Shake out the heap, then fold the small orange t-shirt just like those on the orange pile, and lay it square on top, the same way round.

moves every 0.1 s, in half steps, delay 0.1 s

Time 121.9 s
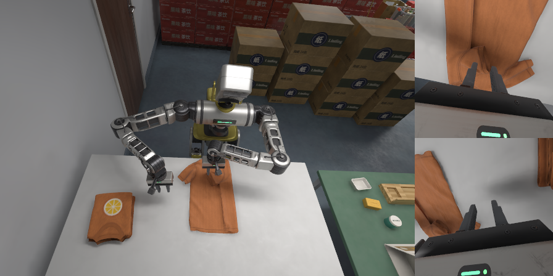C551 R473749363511599492401510498034e419703420 L533751388505600494400505498030e601696377

R503506551510500502500 L514494431487500501503
R504508554510500502500 L514494424487500501500
R504508554509500501500 L512494420488500504500
R503508551509498501500 L510496419488500504500
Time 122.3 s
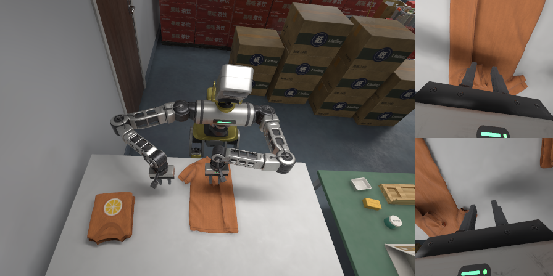C551 R473750374508600500400508498034e417703424 L536750374503599484400503498033e606694377

R505508545509498501500 L508498422486500503500
R507510539510500502500 L506498429486500503500e509494501
R507510532510500502500 L503498436489500502500e504494501
R509510526 L497502442490500500500e493494500
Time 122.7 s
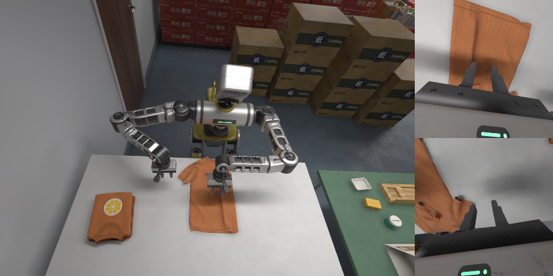C551 R474752384507600506400507498034e416702427 L538749357501597475400501498033e609694378

R512512521504500501500 L485508448491500499500
R515512517 L471510451492500497500
R517514517503500499500 L461516451492500497500
R522516518 L451522451492502497500
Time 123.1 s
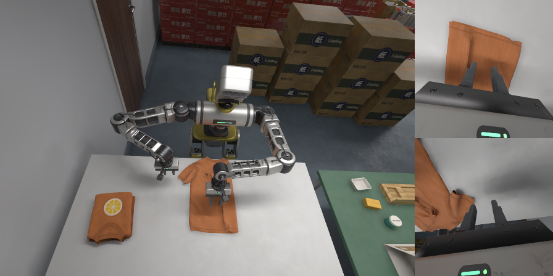C551 R477754389506599510400506498034e416704427 L535751345502595469400501498033e604694377

R524516514503500499500 L444524451493502500500
R525516513e508504481 L440524456493500500500
R524516512503500499500 L440526461492500497500
R522514510 L441526466492500497500
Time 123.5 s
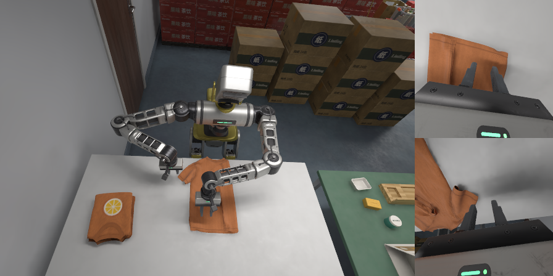C551 R482758392506599512400506498034e417705424 L524756335503594465400503498033e590697377

R520514509503498499500 L443524470491500499500
R518512505 L453520477491500499500
R515510503503500499500 L461516485494500498500
L479508492496500499500
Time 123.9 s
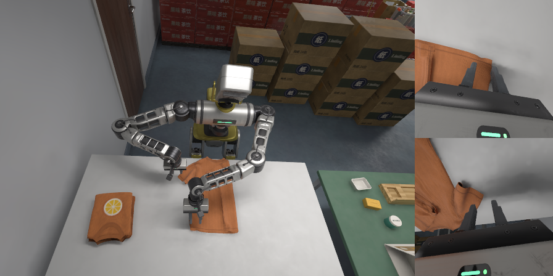C551 R486761394506599513400507497034e419707420 L512761328505591459400505498033e574701381

L492502497
hold
hold
R500506500 L499508502
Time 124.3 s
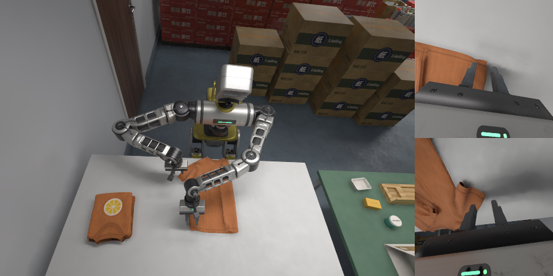C551 R487762394506599514400507498034e419708419 L509762327506590458400505498033e570702382

R502514501 L497514501
R502520501 L497520501
R503524502 L497522501
R503526502 L497524501
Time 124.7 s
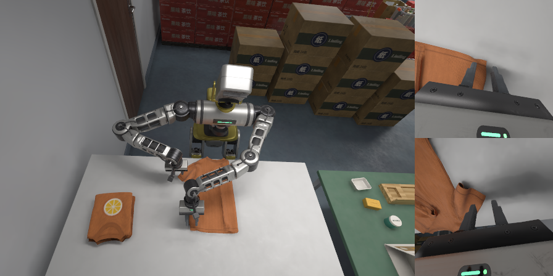C551 R487764395506599514400507498034e419709419 L509764327506590458400505498033e569704383

R502526501 L496526499
R502526501 L496524499500502500500
R502524501 L497522501
R503518499 L497518501
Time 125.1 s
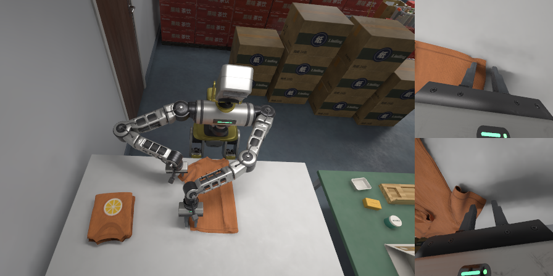C551 R488770395506599514400507498034e420711419 L508770327506590458400505498033e568707384

R503512499 L497512501
R502506501 L500508500
hold
R500500500 L500500500
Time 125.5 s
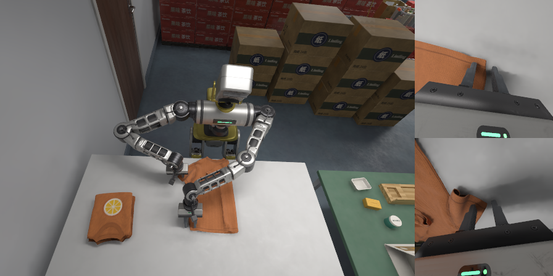C551 R488773395506599514400507498034e420712419 L508773327505590458400505499033e567709385

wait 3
R500502500
L501502498
hold
hold
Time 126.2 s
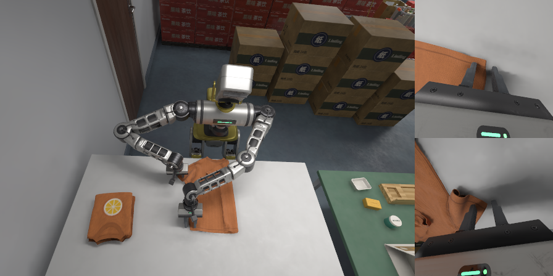C551 R488773395506599514400507498034e420712419 L508773327505590458400505499033e567709385

R502502501500500500495 L501502498500500500495
L503504499
R504502501500500500495 L504504501500500500496
R506500499 L506504499
